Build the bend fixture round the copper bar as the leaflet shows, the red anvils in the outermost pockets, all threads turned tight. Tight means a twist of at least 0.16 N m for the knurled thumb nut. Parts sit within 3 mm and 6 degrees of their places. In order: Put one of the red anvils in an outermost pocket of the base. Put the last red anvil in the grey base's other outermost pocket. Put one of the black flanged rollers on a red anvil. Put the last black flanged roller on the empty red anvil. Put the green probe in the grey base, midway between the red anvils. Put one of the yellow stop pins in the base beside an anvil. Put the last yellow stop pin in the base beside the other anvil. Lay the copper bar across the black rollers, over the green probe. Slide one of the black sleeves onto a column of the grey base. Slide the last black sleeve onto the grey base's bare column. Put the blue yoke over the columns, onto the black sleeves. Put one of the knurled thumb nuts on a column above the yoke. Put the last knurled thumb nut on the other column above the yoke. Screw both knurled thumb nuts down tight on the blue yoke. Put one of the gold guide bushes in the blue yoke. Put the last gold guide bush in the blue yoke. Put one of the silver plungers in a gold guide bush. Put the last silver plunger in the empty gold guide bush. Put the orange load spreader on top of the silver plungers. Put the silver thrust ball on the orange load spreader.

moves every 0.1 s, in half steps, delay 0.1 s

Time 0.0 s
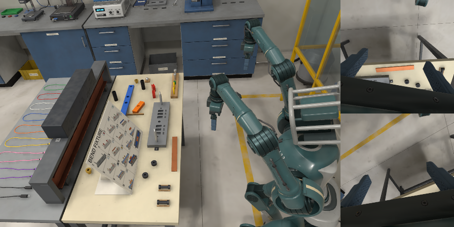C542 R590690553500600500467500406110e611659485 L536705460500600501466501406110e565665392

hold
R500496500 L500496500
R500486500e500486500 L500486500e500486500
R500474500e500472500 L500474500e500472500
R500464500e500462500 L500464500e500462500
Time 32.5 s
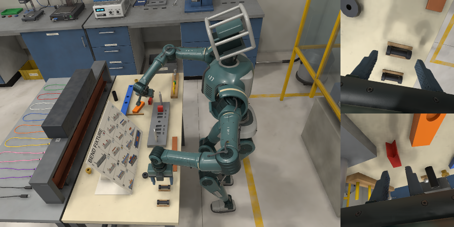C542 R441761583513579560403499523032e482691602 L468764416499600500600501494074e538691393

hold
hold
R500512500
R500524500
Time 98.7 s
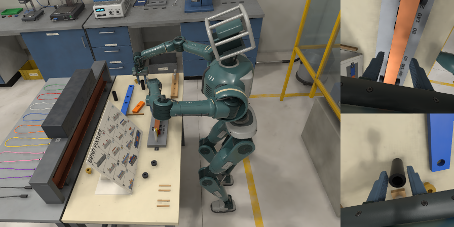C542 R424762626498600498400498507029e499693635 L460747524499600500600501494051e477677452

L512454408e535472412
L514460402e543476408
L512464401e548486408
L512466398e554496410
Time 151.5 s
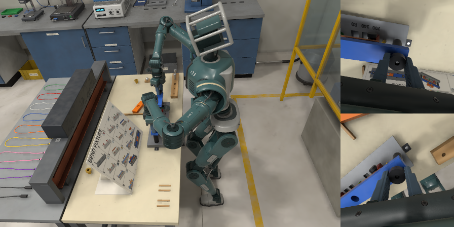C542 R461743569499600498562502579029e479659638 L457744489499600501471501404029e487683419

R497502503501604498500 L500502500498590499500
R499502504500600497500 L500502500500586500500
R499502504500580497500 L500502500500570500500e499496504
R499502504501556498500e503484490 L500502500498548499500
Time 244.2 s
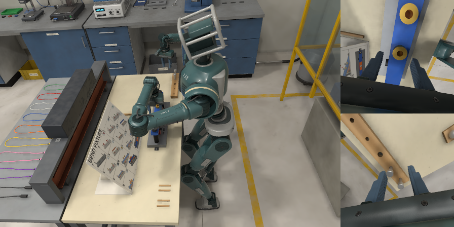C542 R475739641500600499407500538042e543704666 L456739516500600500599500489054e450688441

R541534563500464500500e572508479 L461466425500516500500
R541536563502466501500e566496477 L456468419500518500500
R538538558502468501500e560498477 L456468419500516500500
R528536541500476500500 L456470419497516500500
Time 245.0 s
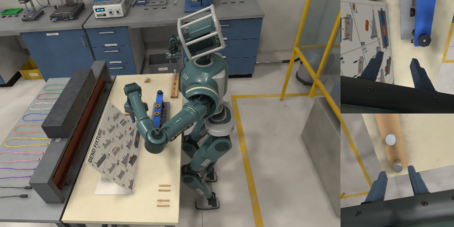C542 R486751658499600499400499506042e561706660 L437725481500600501594501465054e471687416

L460484430500516500500
L473496449499512502500
L484506469497506500500
L493506486
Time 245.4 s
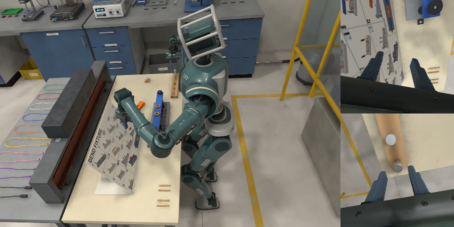C542 R486751658499600499400499506042e561706660 L431723469500600500590501457054e476688412

hold
hold
R500508500502500501500
R500518500
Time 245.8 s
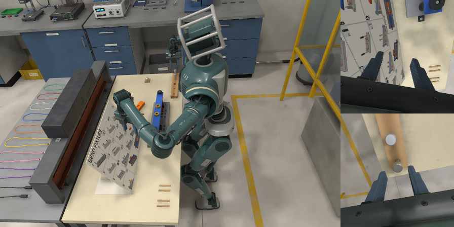C542 R486751658499600499400499506042e561706660 L430723469500600500590500457054e476688412

R502532501
R500540503
R499534502
R500522500
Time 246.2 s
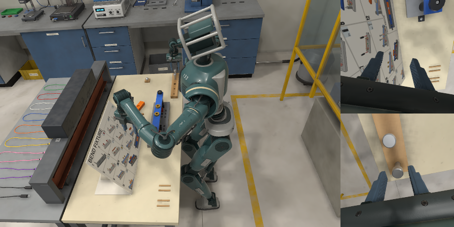C542 R486759659499600500400499506042e561705660 L430723469500600500590500457054e476688412

R501510498
Re501506498
R500500500
R500500500500500500460
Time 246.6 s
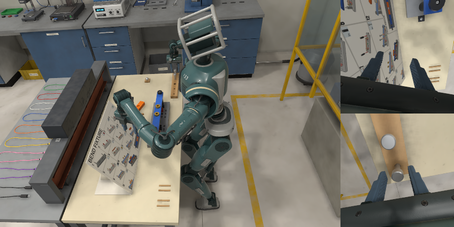C542 R486760659499600500400499506042e562705660 L430723469500600500590500457054e476688412

R500500500500500500460
R500500500500500500460
hold
hold
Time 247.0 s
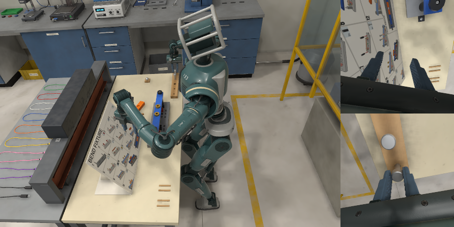C542 R486760659499600500400499506021e562705660 L430723469500600500590500457054e476688412

hold
R500494500
R499480502
R499462502
R500448500
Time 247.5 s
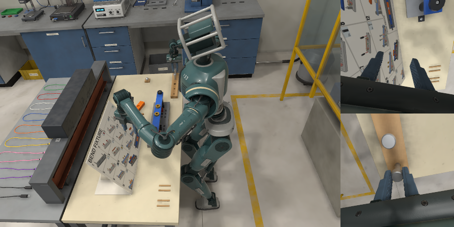C542 R486757659499600500400499506021e562705660 L430723469500600500590500457054e476688412

R500434500
R499416502
R497402497e483468512
R495400491e477462515
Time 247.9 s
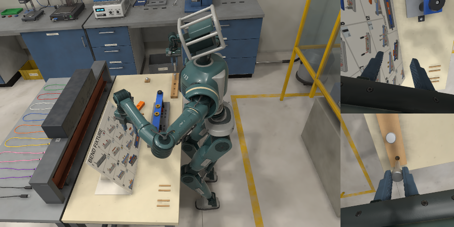C542 R486741659498600500400498506021e559702661 L430723469500600500590500457054e476688412

R491408474
R483422449
R475444427
R471472413
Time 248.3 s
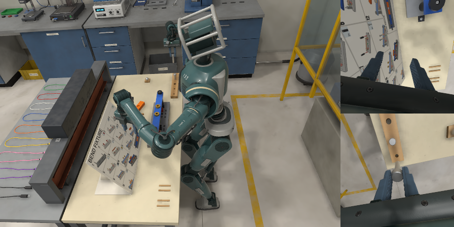C542 R483722650498600500400498506021e549697666 L430723469500600500590500457054e476688412

R467490405
R466498404500500500500
R467500402
R470500402
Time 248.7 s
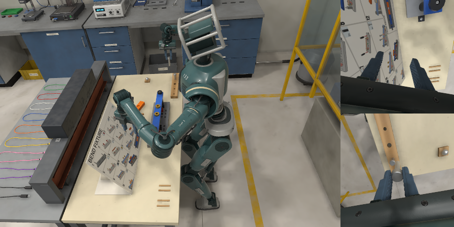C542 R476719629499600500400499506021e532692669 L430723469500600500590500457054e476688412

R470500402
R472502399e394468487
R474500400e391466477
R478498401e390468466
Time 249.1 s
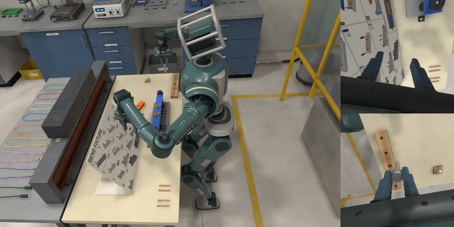C542 R470720607499600500400499506021e508685666 L430723469500600500590500457054e476688412

R480500400e391470456
R480502400e393470444
R481500398e398470435
R484500398e404472425
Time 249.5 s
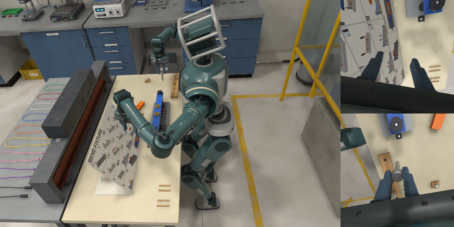C542 R466720585500600499400500506021e484679654 L430723469499600500590500457054e476688412

R485500399e413474417
R485500399e422474412
R485500399
R485500399
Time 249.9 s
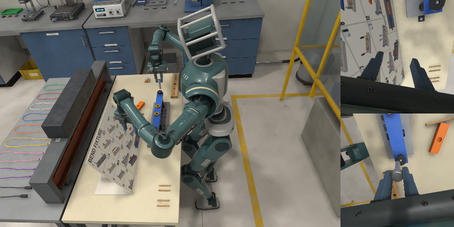C542 R463720562500600499400500506021e466673635 L430723469500600500590500457054e476688412

R487506400
R489516404
R489524426
R493528458499500502500
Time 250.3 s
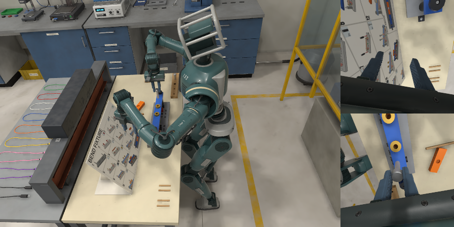C542 R461722541500600499400500506021e456672615 L430723469500600500590500457054e476688412

R496522483
R498510496
hold
hold
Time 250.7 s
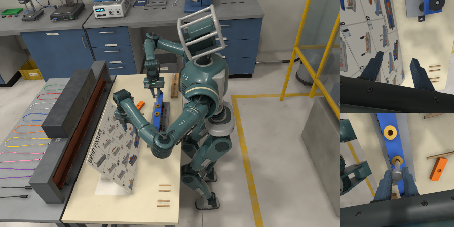C542 R460726537500600498400500506021e455674613 L430723469500600500590500457054e476688412

hold
hold
hold
R499500502
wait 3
R502506501501500498500
R502512501
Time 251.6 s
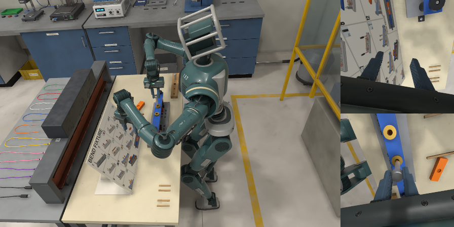C542 R460726537500600498400500506021e455674613 L430723469500600500590500457054e476688412

R500514500501502498500
R500514500
R500516500500500500500
R502520501e500502497
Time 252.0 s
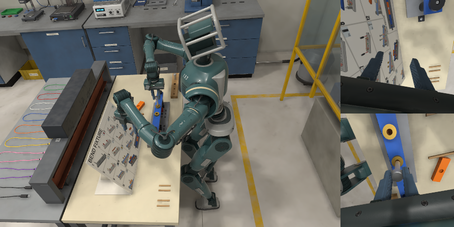C542 R460729537501600499400501507021e455676613 L430723469500600500590500457054e476688412

R502530501
R502536501
R502534501
R502528501
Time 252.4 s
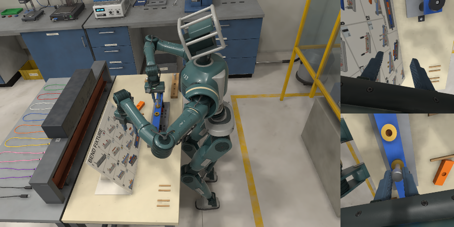C542 R460736537501600499400501506021e454678613 L430723469500600500590500457054e476688412

R502522501 L500500500
R502514501
R502506501
hold
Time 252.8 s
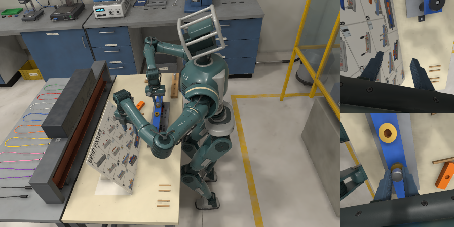C542 R460740537500600499400501506021e454680613 L430723469500600500590500457054e476688412

hold
R502502501501500498515
hold
hold
hold
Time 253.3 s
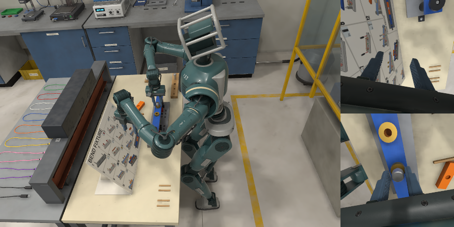C542 R460740537501600499400501506036e454680613 L430724469500600500590500457054e476688412

R498492499
R498480499
R501470508500500500506
R502468523
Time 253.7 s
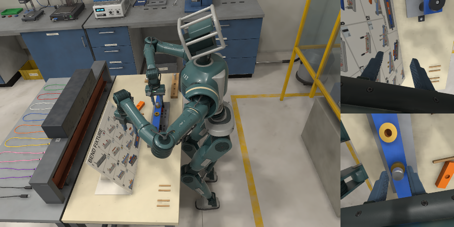C542 R460737537501600499400501506037e454678613 L430723469500600500590500457054e476688412

R506476546
R508488577
R511496596
R512500601
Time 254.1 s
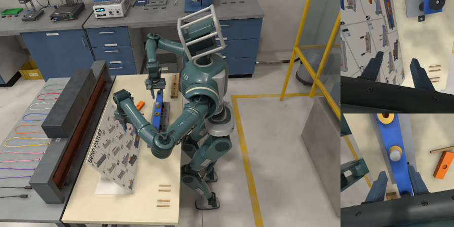C542 R461733550501600499400501506042e461678629 L430724469500600500590500457054e476688412

R510502600
R510502600
R513502600e586512590
R515504601e597514584
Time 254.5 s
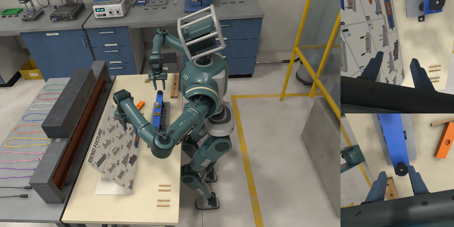C542 R464733573500600499400500506042e478682650 L430723469500600500590500457054e476688412

R516502599e603518573
R516502599500500500500
R519504596
R523504597
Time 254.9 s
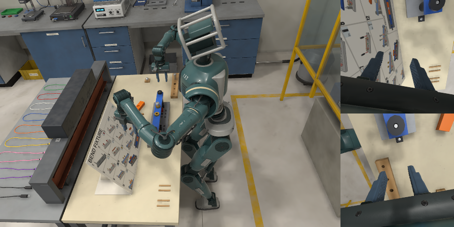C542 R467734595500600499400500506042e503687665 L430724469500600500590500457054e476688412

R526502597
R529502597
R533504595
R537504593
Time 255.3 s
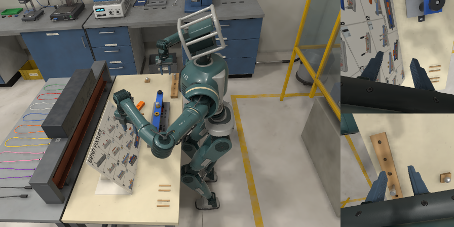C542 R473735617499600499400499507042e530693669 L430723469500600500590500457054e476688412

R539508590500500500500
R541518589e604526478
R535538576e587524476
R527560559e566512477 Le504492498
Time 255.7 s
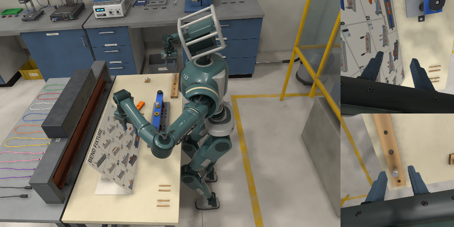C542 R482738637499600499400499507042e553698664 L430724469500600500590500457054e476688412

R519564537e543502483
R509548518
R502530504
hold
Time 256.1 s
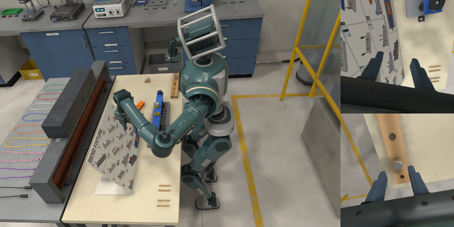C542 R485750644500600500400500507042e558698662 L430723469499600500590500457054e477687412

hold
L500500500
hold
R500504500
R500512500499500502500
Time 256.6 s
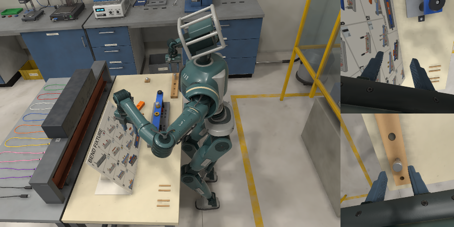C542 R485751644499600500400499507042e558698662 L430724469500600500590500457054e477687412

R500524500
R501536498
R501538498
R498528499
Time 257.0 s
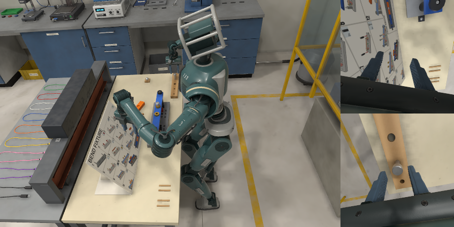C542 R485757644499600499400499507042e558697662 L430724469500600500590500457054e477687412

R500516500
R500506500
hold
hold
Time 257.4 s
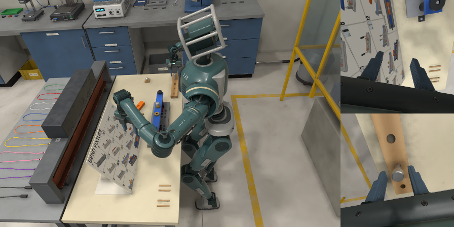C542 R485760643499600499400499507042e558696662 L430724469500600500590500457054e477687412

R500500500500500500460
R500500500500500500460
R500500500500500500460
hold
hold
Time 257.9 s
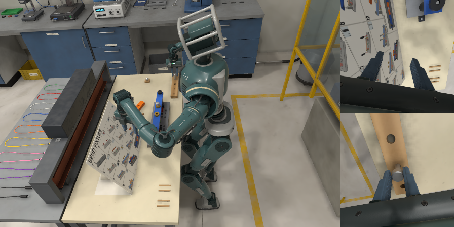C542 R485760643499600499400499507021e558696662 L430724469500600500590500457054e477687412

hold
R500492500
R499478502e504510498
R497464497
R493454489
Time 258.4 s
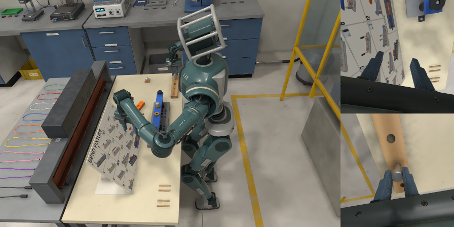C542 R485757644499600499400499507021e558698662 L430724469500600500590500457054e477687412

R482452469
R465454442
R453456425
R449460418
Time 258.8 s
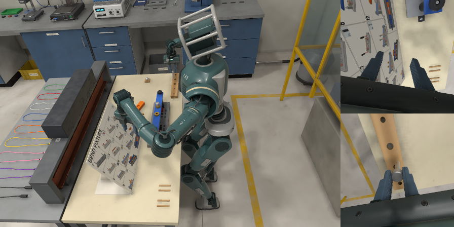C542 R479746634499600499400499507021e545696667 L430723469499600500590500457054e476687412

R448462415
R448462412
R448462415
R448464415e378464481
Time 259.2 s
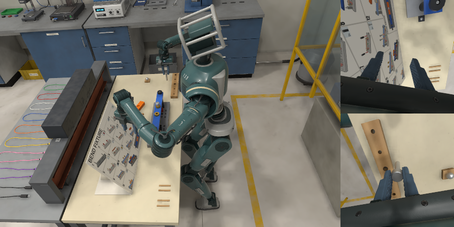C542 R468738615499600499400499506021e518691668 L430723469499600500590500457054e476687412

R447464414e379460470
R447462414502500501500
R450464414
R448464412
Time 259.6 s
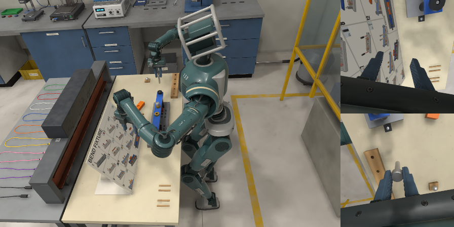C542 R457730596499600499400499506021e492682659 L430723469499600500590500457054e476687412

R445462413
R447462414e420466431
R455464410e429462425
R464468405e434468419
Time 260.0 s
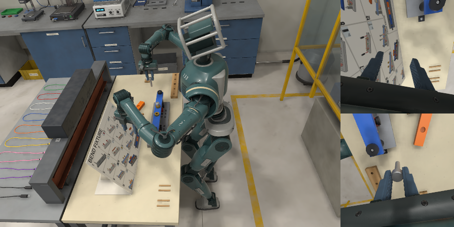C542 R445721576500600499400500506021e473674643 L430724469500600500590500457054e476687412

R481476401e443474419
R499484398e451476418
R518490398e460476417
R535498399
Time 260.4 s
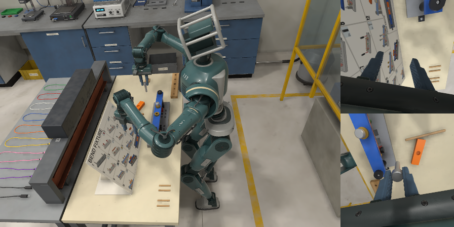C542 R443717554500600499400500506021e461669625 L430724469500600500590500457054e476687412

R544504401
R547506403499498502500
R546514408
R543526414
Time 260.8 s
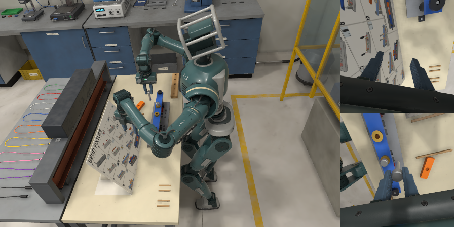C542 R453718532499600499400499505021e456666606 L430724469500600500590500457054e476687412

R534534432
R519534461
R507526485
R503512497
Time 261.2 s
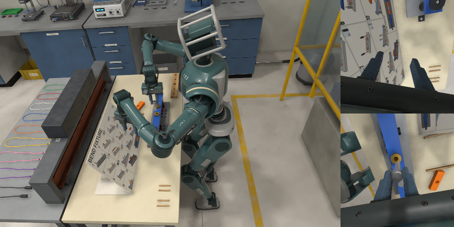C542 R459725520500600499400500505021e454668595 L430724469500600500590500457054e476687412

hold
hold
R499500502
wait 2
R500506500501500498500
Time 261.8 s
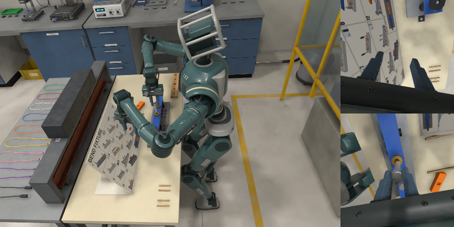C542 R459726520500600498400500505021e454668596 L430724469500600500590500457054e476687412

R502512501501500496500
R502514501
R499514502
R500516500
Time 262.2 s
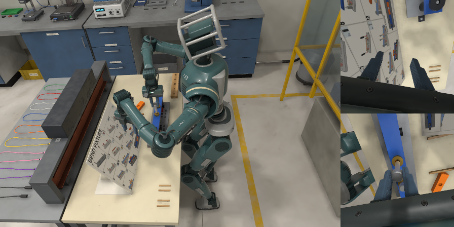C542 R459728520502600499400502505021e453670595 L430724469500600500590500457054e476687412

R500520500
R500530500
R502536501e497510497
R502536501
